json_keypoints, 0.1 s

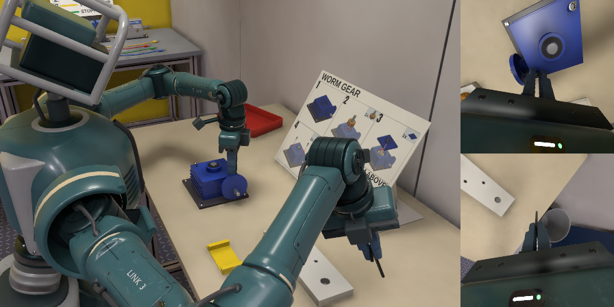R 453 -387 184, 44 0 -90, 74 -57 36, 4. L 422 123 77, 0 1 -100, 55 83 0, 9. Base. Camera 29 -831 666, 33 82 -47, 92 -38 -2
{"right": {"points": [400.6, -387.8, 292.0, 444.2, -380.6, 179.7, 462.2, -394.4, 188.5]}, "left": {"points": [421.9, 122.4, 197.3, 429.5, 135.2, 77.3, 413.7, 111.4, 77.2]}, "base": [0.0, 0.0, 0.000]}

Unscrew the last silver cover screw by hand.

{"right": {"points": [400.6, -387.8, 292.0, 445.5, -381.7, 180.4, 460.7, -393.3, 187.8]}, "left": {"points": [422.4, 122.7, 197.3, 422.4, 133.3, 77.3, 420.9, 113.3, 77.2]}, "base": [-0.1, 0.0, 0.000]}
